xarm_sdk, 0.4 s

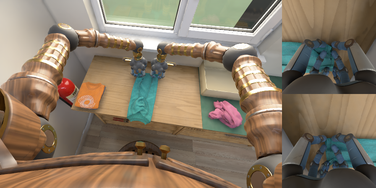R 749 -21 860, 2 4 -100, -70 71 2, 31, tips 0 -26 179, 25 0 179, 0 25 178, -26 0 179. L 740 125 860, 1 -4 -100, 71 70 -2, 31, tips 0 26 179, 26 0 179, 0 -25 178, -25 0 179. Base. Camera 102 11 1710, 46 7 -88, 15 -99 0
right.set_servo_cartesian([749.4, -20.8, 860.0, 179.0, 2.3, -135.5])
right.set_gripper_position(137)
right.move_thumb(0.0, -25.8, 179.3)
right.move_index(25.3, 0.2, 178.9)
right.move_middle(-0.2, 25.2, 178.4)
right.move_ring(-25.9, 0.0, 179.1)
left.set_servo_cartesian([740.4, 125.1, 860.0, -178.9, 1.9, 134.6])
left.set_gripper_position(136)
left.move_thumb(0.0, 25.8, 178.7)
left.move_index(25.9, -0.2, 178.6)
left.move_middle(0.2, -24.9, 178.1)
left.move_ring(-25.4, 0.2, 179.2)
base.move(0.0, 0.0, 0.0)

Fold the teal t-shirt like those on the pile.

right.set_servo_cartesian([748.2, -20.2, 857.2, 179.7, 2.3, -135.5])
right.set_gripper_position(88)
right.move_thumb(0.0, -15.4, 179.3)
right.move_index(16.3, -0.1, 179.1)
right.move_middle(-0.1, 23.8, 179.5)
right.move_ring(-16.2, 0.0, 179.2)
left.set_servo_cartesian([738.7, 124.3, 856.9, -179.2, 1.9, 134.6])
left.set_gripper_position(91)
left.move_thumb(0.0, 17.1, 178.7)
left.move_index(19.2, -0.2, 178.6)
left.move_middle(0.1, -24.2, 178.9)
left.move_ring(-16.2, 0.4, 178.4)
base.move(0.1, 0.0, 0.0)
